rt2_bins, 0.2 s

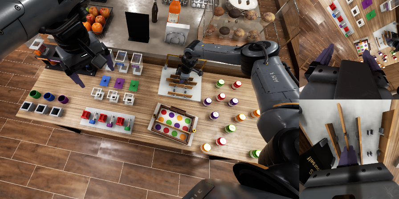R 472 -509 801, 0 0 -100, -68 74 0, 4. L 508 -49 1244, 0 0 -100, 0 -100 0, 94. Base. Camera 207 -36 1606, 32 -24 -91, -60 -80 0

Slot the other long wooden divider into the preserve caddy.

0 128 128 146 128 128 128 254 128 128 128 128 128 128 0 128 128 128
